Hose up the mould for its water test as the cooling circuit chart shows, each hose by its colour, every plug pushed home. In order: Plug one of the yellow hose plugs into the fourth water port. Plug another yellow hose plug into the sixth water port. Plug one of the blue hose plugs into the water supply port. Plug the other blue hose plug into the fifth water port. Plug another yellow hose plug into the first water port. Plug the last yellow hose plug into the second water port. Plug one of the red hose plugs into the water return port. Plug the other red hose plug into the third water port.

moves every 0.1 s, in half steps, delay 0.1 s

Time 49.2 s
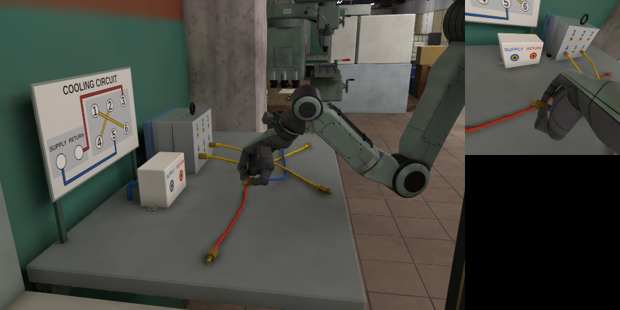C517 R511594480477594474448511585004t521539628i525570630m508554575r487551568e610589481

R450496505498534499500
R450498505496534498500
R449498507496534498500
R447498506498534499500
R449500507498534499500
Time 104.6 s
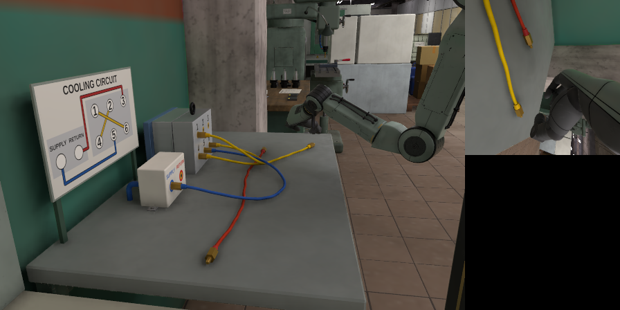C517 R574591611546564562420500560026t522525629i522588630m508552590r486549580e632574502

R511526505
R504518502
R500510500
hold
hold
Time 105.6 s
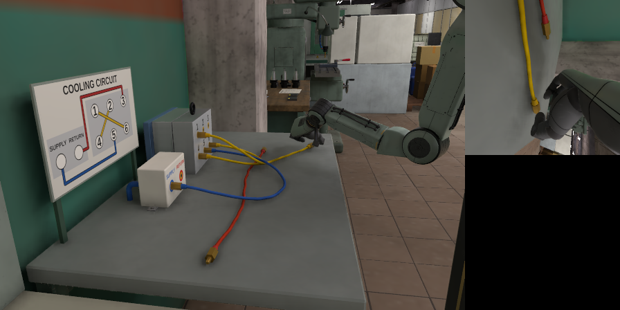C517 R578603613550563559422503563021t522528629i523584630m508552590r486549580e634575501

R500522500500502500500t500502500i500495501
R501510498t500502500i501495500
Rt500502500i501495500
Rt500503500i501494500
Rt500503500
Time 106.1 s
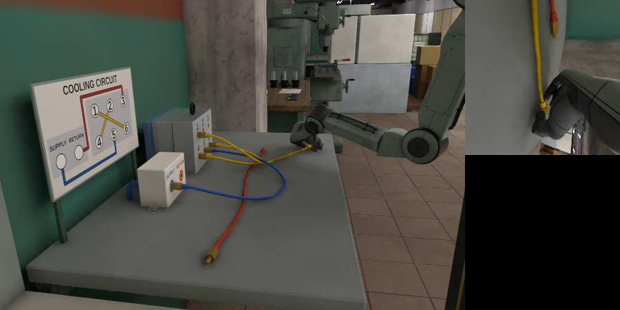C517 R577607613551563559423503564014t522532629i523578631m508552590r486549580e634575501

Rt500503500i501495500
Rt500503500i501494500
Rt500504500
R502504501i501495500
Rt500502498i500497498
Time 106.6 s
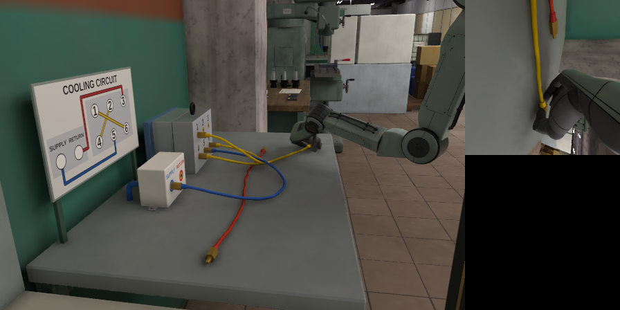C517 R577607613551563559423503564007t522536629i524572631m508552590r486549580e634575501

R503502499t501509495i502490494m500500497r500500497
Rt502517491i503484490m500499496r500500496
Rt502519491i503483490
Rt502516493i503485493m500500496r500500497
R500502500t501511495i501489495m500500496r500500497
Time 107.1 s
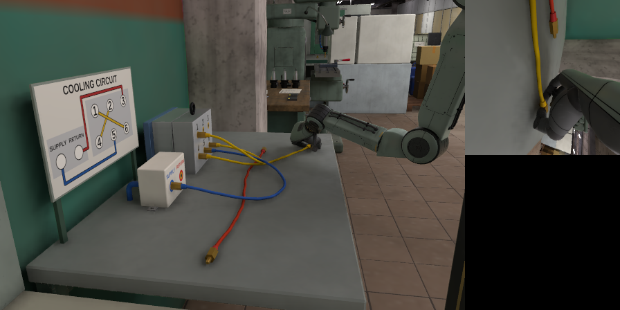C517 R577606613551563559423502564003t523538628i529570629m508551586r486549576e634575501

Rt502512495i497488494m500500496r500500497
Rt502514494i500486493m500500497r500500497
Rt501507497i501493497m500500499r500500499
Rt499500500i501500500m500500502r500500502
R502500501i501501500
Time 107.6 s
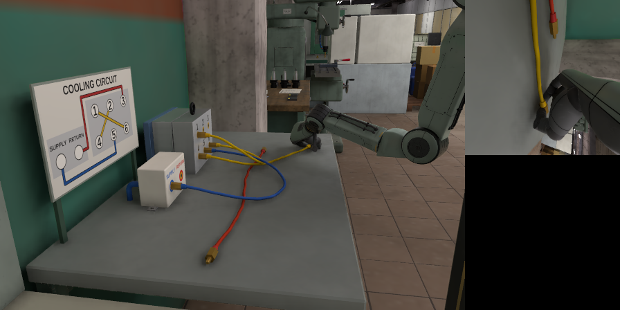C517 R577607612551563559423503564004t523538629i525570630m508552581r487549572e634575501

Rt500499500i501501500
Rt500499499i501501500
Rt500498499i501502500
Rt500494501i501507500m500500501
Rt500490501i499514500m500500503r500500503
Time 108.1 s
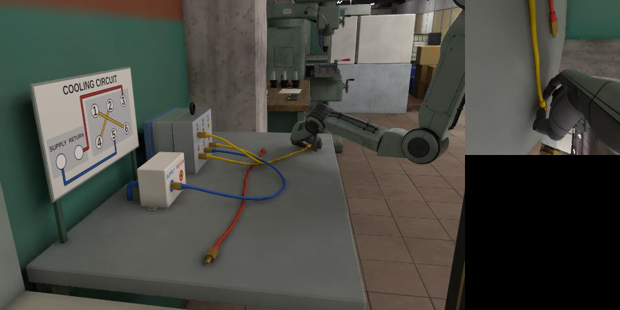C517 R578607613551563559423503564007t522535628i527572629m508552583r486549575e634575501

Rt500489502i497519501m500501505r500500504
Rt499492499i496519500r500500504
Rt499497499i496514500m500501503
Rt500501499i496508500
Ri497500501r500500501
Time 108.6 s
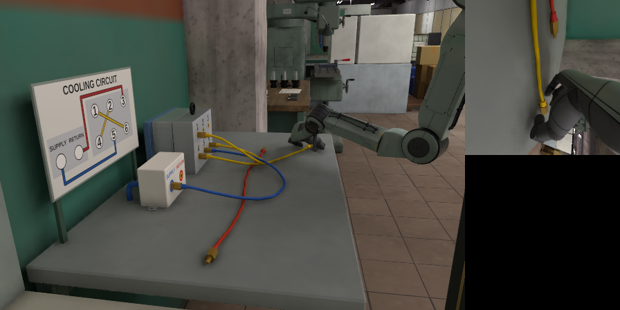C517 R578607612551563558423503564032t522523629i522595629m508553589r486549579e634575501

Ri500494501
R500492500i501492501
R500480500i501494500
R500472500501500503500
R500466500503500503500
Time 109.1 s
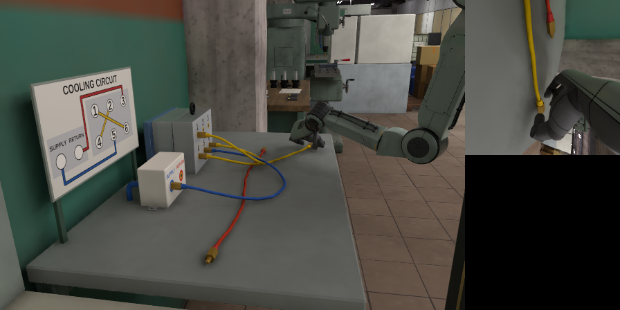C517 R578605612551563558423503564027t522525629i522589631m508553589r486549580e634575501

R500470500503500503500
R500478500
R502486501
hold
R500496500
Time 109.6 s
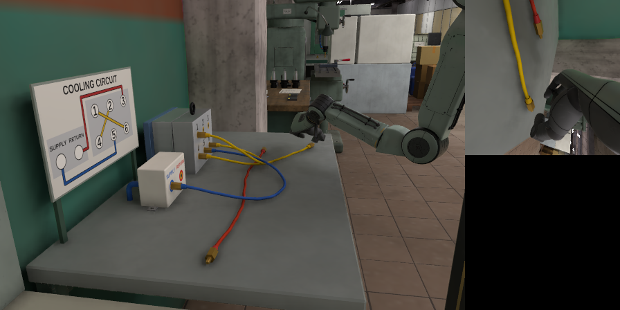C517 R578598613549563560423500564027t522525629i522588630m508553589r486549580e634575501

hold
hold
R500504500
R498522499499498497500t500503500i500496500
R498540499498496495500t500505500i500495500
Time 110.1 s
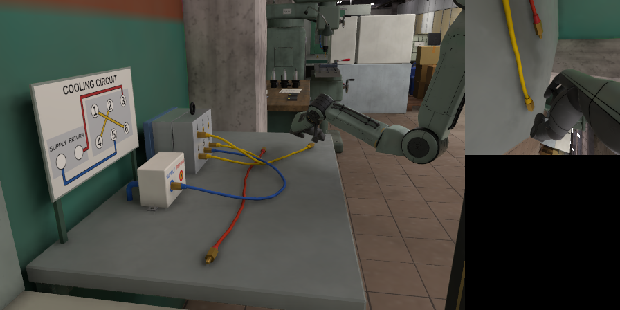C517 R578599613549563560423500564026t522525629i522588630m508553589r486549580e634575501

R499542497i500495500
R499536497499498497500t500503500i500495500
R500524500t500502500i500495500
R500510500t500502500i501495500
Rt500502500i500495500
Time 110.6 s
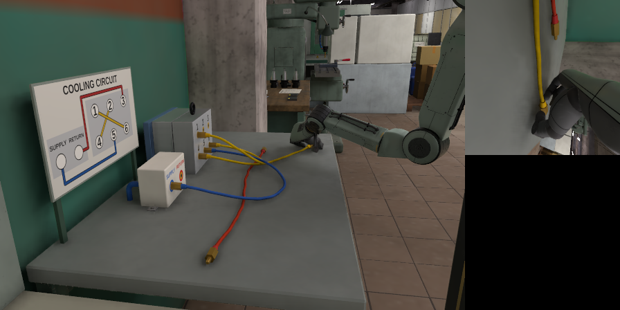C517 R577607612550562560422503562017t522531629i523581630m508553589r486549580e634575501

Rt500503500
Rt500503500i500495500
Rt500503500i501495500
Rt500503500i501495500
Rt500503500i501495500
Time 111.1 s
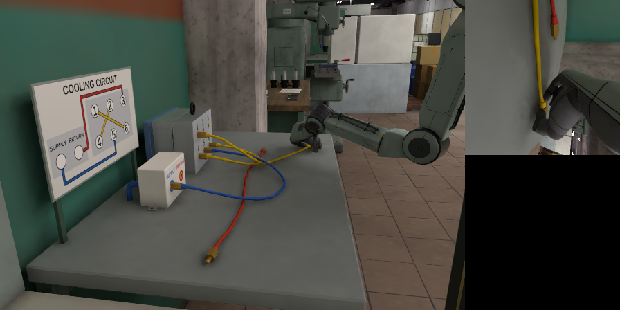C517 R577607612550562560422503562010t522535629i524575630m508553589r486549580e634575501

R503504499t500503500i500495500
Rt500499500i500495500
R503502499t500502498i500497498
Rt501511495i502491495m500500497r500500497
Rt502519491i503485491m500500496r500500496
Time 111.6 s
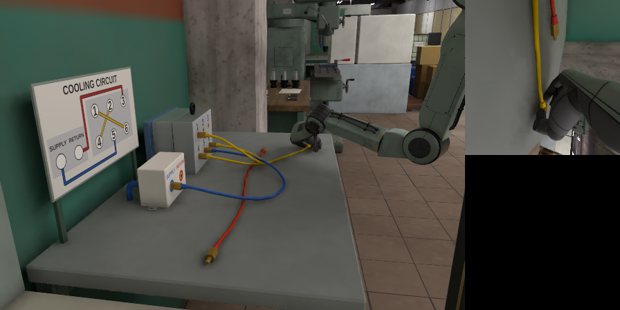C517 R577607612550563560422503562008t522535629i524571631m508553589r486549580e634575501

Rt502514494i503488494
Rt502514493i503487493m500500496r500500497
Rt501510495i502491495m500500496r500500497
Rm500500496r500500497
R500496500t501512494i501489494m500500496r500501497
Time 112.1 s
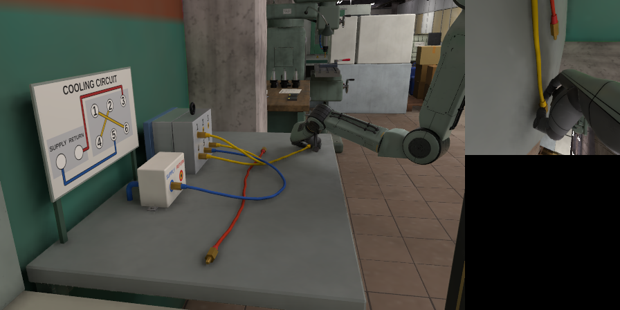C517 R577607612550562560422503562005t523538628i526571630m508553583r486549574e634575501

R498486499t501514493i502487493m500500496r500501497
R491472496t501512494i502489494r500501497
R486460492500498500500t500508497i500493497m500500497r500501497
R476456485499490502500t500507497m500501497r500501497
R464456478499480502500t500509496i500492496
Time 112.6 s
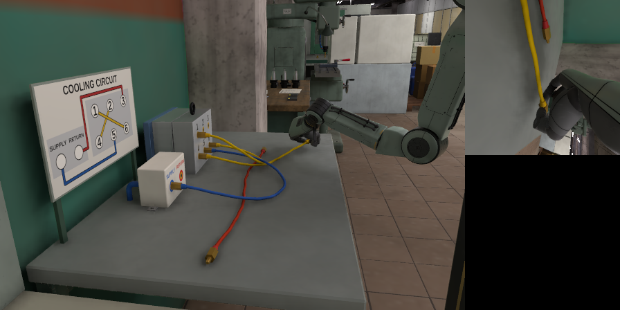C517 R575600611549563561420503560005t523538628i525571630m508553577r486550569e633575501

R458464476499474502500t501511495i502490495r500501498
R459474474497470501500t501513493i502488493
R458478471497466501500t501515492i503486492
R457480473497464501500t501517491i503484491
R457482473497464501500
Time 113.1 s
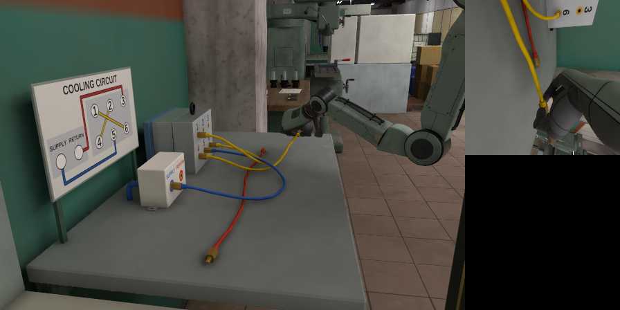C517 R562592604529564571407503536005t523538628i524571630m508554575r486551567e635575499

R457480473497464503500t502520490i504481490
R459482474497466503500
R458482476497466501500
R458480476497464501500
R458480476497464501500
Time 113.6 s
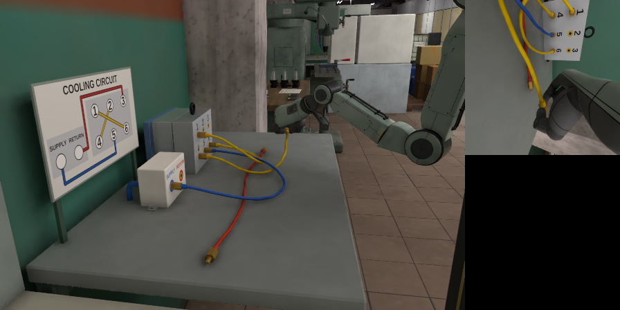C517 R549587597504566575400503502005t523538629i524570630m508554575r486551567e635575500

R458482476496466500500
R456482475496466500500
R456480475496466500500
R458482476496466500500
R457480477496464500500
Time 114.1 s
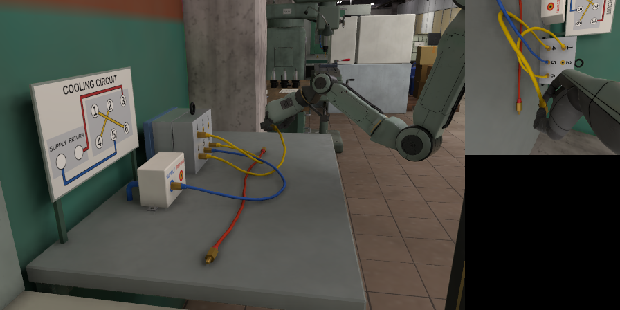C517 R536581589479567571405503469005t523538629i524570630m508554575r486551567e631574505

R457480477496464500500
R457480477496466500500
R456482477496466498500
R456482477496464498500
R456480477496464498500
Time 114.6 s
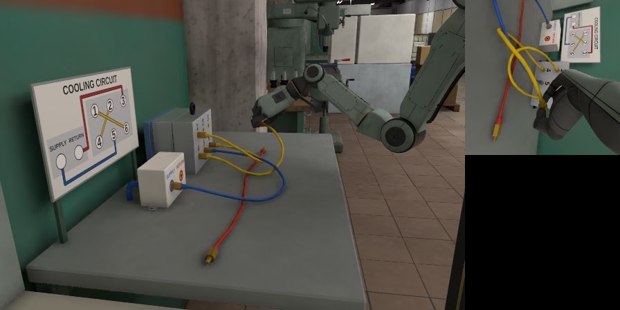C517 R523576582457569558421502439005t523538629i524570630m508554575r486551567e623570513

R457480477496466498500
R457480479496466498500
R455482478496464498500
R453482478496464498500
R452486480498466499500
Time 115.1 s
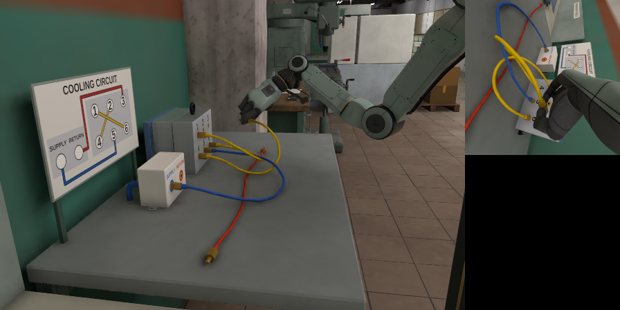C517 R509571575441571538447501415005t523538629i524570630m508554575r486551567e612563524

R451490483498466499500
R447498486497466497500
R446506488497470497500
R447518492498476499500
R447526497500484500500
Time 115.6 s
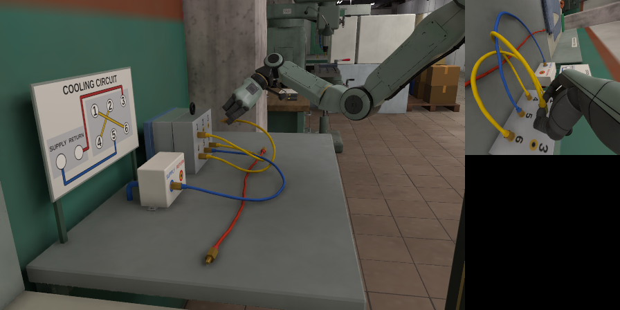C517 R496570570434573519473501404005t523538629i524570630m508554575r486551567e598550534

R455528498
R467528501
R477522503500500500500
R486514503
R495508502
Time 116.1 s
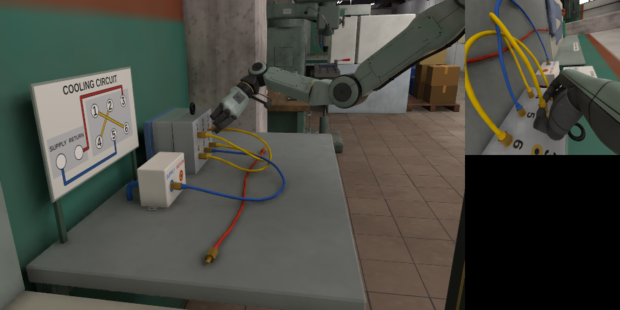C517 R484578570433573513481500402005t523538629i524570630m508554575r486551567e590541538

R497504501t501518491i503484491
Rt500514493i502488493m500501499r500501499
Rt500510496i502492496
hold
Rr500500501
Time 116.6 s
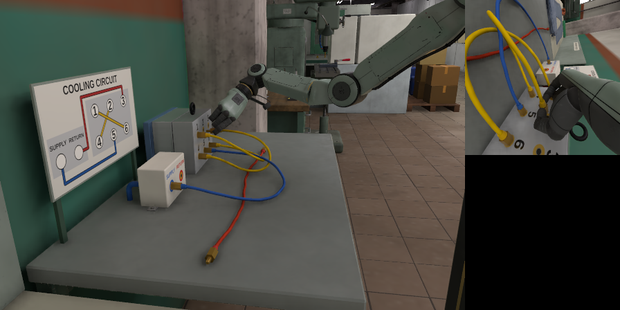C517 R483579570433573513481500402006t522538629i524570630m508555575r486552566e589540538

Rm500499501
hold
R497498501500502500500
R493496501499504502500
R489496500501504503500
R489498500
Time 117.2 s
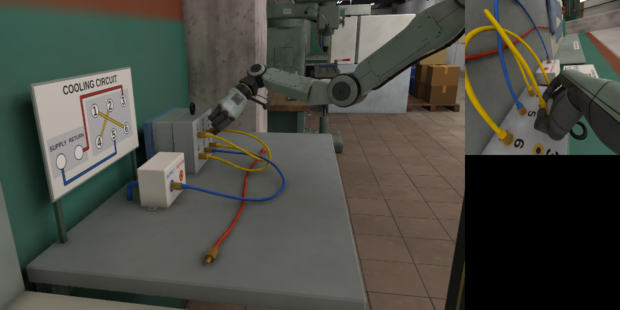C517 R483579571433573514479500402005t521538629i525570631m508554575r486552567e589540538

R490498502
R490498502499500502500
R490500502500500504500
R490498502502500510500
R491498501503500514500t502512495i501490495
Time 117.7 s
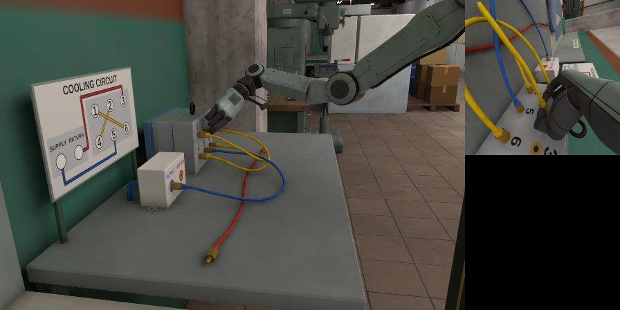C517 R480578571431571515479500402005t522538629i525570630m508554575r486552567e588539538

R490498502503500514500t502514494i501488494
R488498503503500512500t502516492i502486492
R485498504501500509500t502518491i503484491
R486496507500500504500t502520490i504482490
R481496509501500503500i503482489
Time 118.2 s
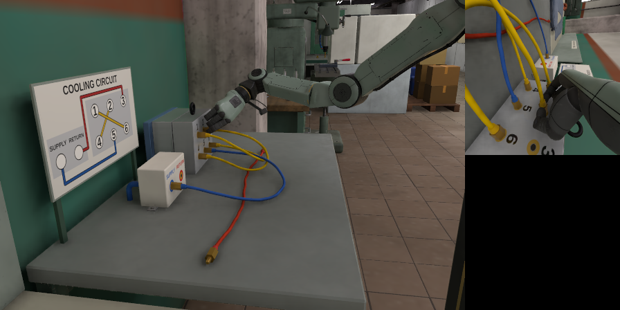C517 R478578571424563516479500402005t524538628i525570630m508554575r486552567e589541537

R476496511
R472494514i504481488
R476496511
R493496506
R501496503
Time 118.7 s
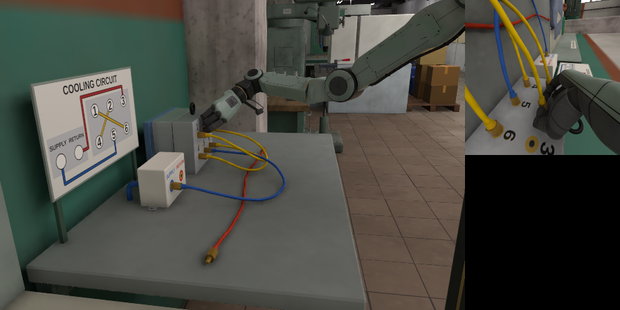C517 R474578573423562515480500402004t524539627i525571631m508554575r486552567e586537539

R501496503
hold
R501496503
hold
Rt501512495i502487493
R502498501t500502499i500498499
R504498500t500499500i500501500
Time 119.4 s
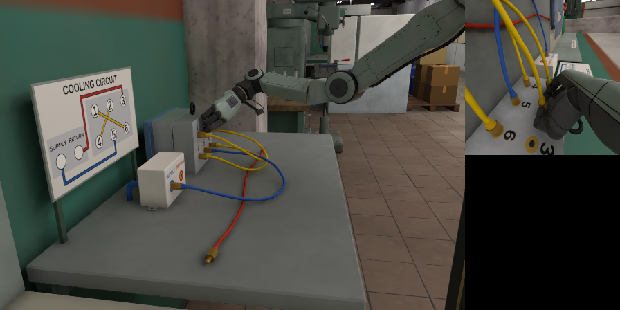C517 R475578573423562516479500402004t524539628i525571631m508554575r486552567e587538539

hold
R504498500t500499500i500501500
R504492500t500499500
R507486499t501495501i500504499
R512480497t500492501i499509498m500499506r500498505
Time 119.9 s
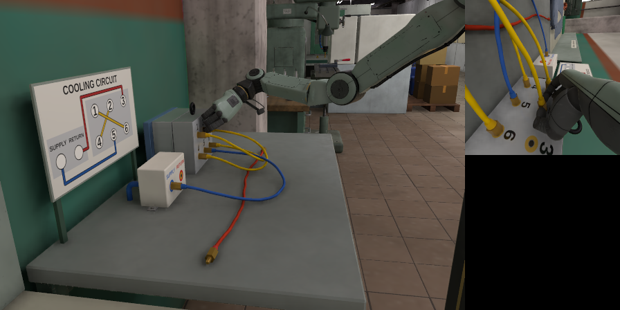C517 R475577573423562516479500402007t523538628i525574632m508554575r486552567e588539538

R518472493t499490501i498512498m500498509r500496508
R524462484t499490501i498511500m500498509r500497509
R526456470501502498500m500500507r500499507
R523462447498506495500t499497499m500501505r500500505
R517472429498512490500m500501504
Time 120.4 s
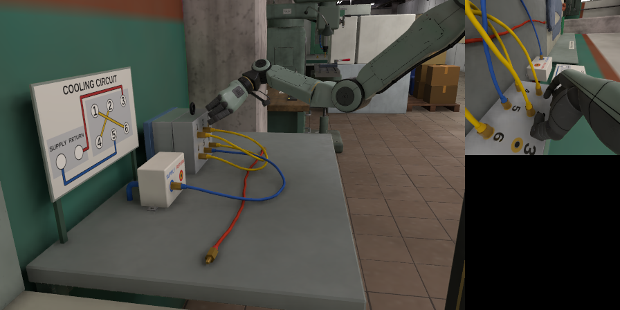C517 R481568569424562517478500402026t523525630i523587631m508552585r486549577e592545535

R508486416496518485500
R501496407493524482500
R498500408492528479500
R499500410491528481500
R498500412491526481500
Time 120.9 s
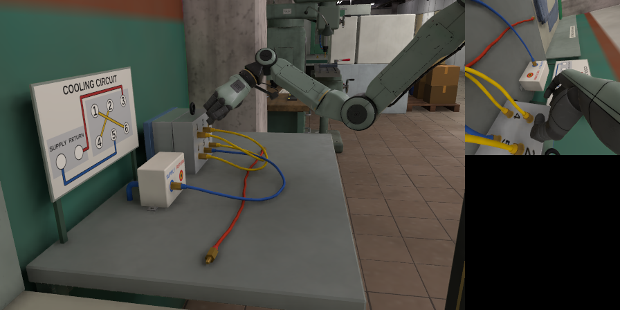C517 R484565546439574527460500409027t522524628i523588631m508553589r486549579e594555519

R498502412489528480500
R498502412486528481500
R498506414486528483500
R498508414486528483500
R499510415485528485500
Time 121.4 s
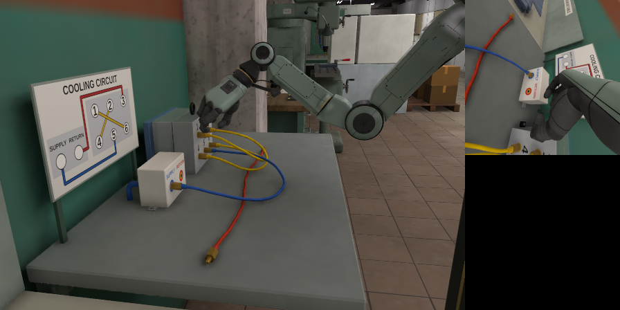C517 R484566522461586532436500423027t522524628i523588631m508553589r486549579e592558506

R499510417485528485500
R499512417482526486500
R499516417481526488500
R500520419481528488500
R500520419481528488500
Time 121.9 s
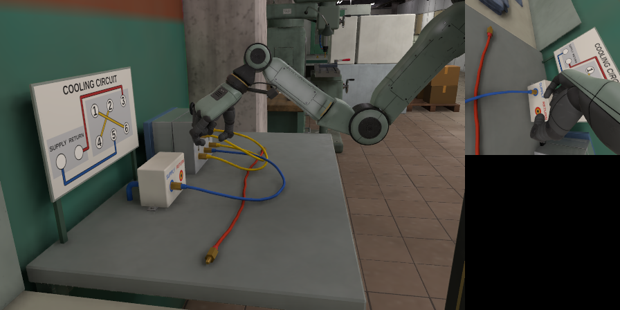C517 R484570498483595525418500443027t522524628i523588631m508553589r486549579e590558495

R500522419481528489500
R502524420480528491500
R501526422479528493500
R501526422479528493500
R503528423478528495500
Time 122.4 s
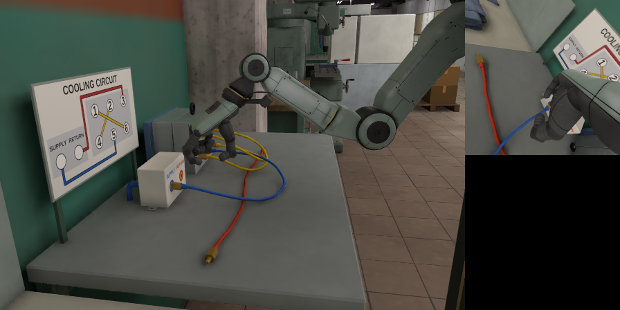C517 R485577475497600509405500467027t522524628i523588631m508553589r486549579e590558486

R503526423477528497500
R503528423477528497500
R503528423478528499500
R503528423478528499500
R504528424478528501500
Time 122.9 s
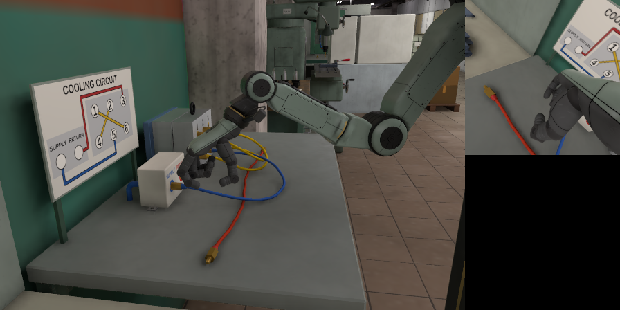C517 R485584454501600490400501492027t522524628i523588631m508553589r486549579e594560478

R504528424478526501500
R505528422480524502500
R504528425483522504500
R505528433488516503500
R505530443493508501500
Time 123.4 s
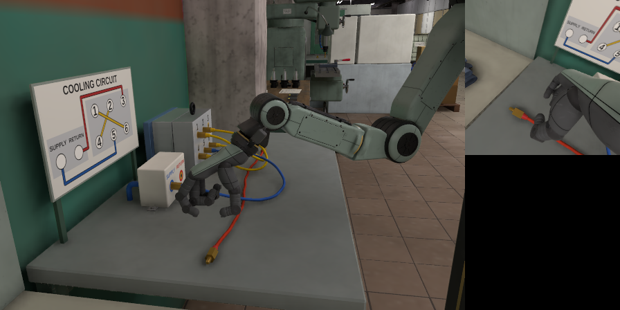C517 R486592430495595470402500519027t522524628i523588631m508553589r486549579e599562471

R502532460496504500500
R500532474
R501526487
R502516496
R502508501
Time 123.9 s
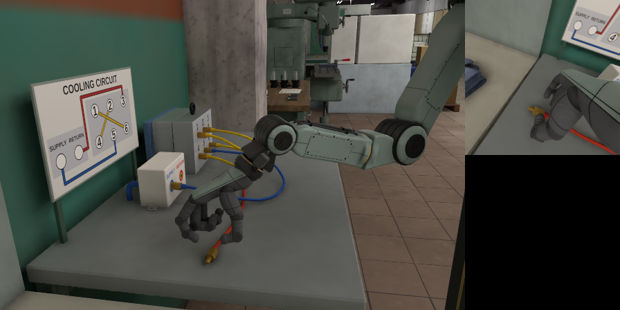C517 R486601419493594467403501523027t522524628i523588631m508553589r486549579e600562467

R500504500
R500502500
hold
hold
R502514501501502498500t500502501i500498500
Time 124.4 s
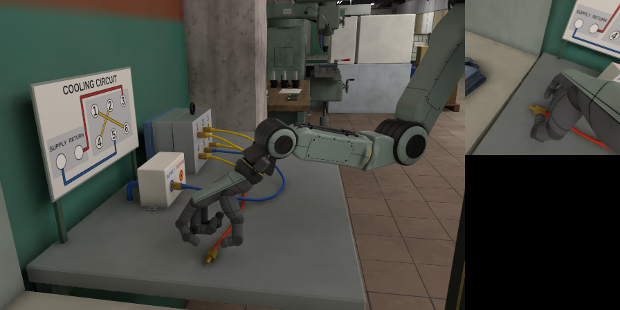C517 R486602419493594466403501523027t522524628i523588631m508553589r486549579e600563467

R504530502500502496500t500505501i500495500
R503532499t500505500i500495500
R502528501t500504500i500495500
R502516501498500499500i501495500
R502508501t500502500i501495500
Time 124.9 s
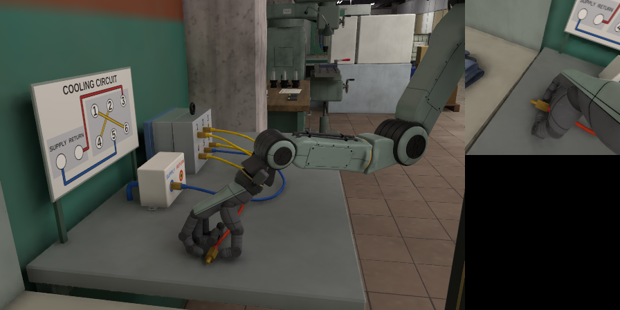C517 R487609419494594466403503524019t522529629i523582630m508553589r486549579e600563467

Rt500502499i500495500
Rt500503500i500496501
Rt500503500i500496501
Rt500504500i500496500
R503502499t500504500i501495500
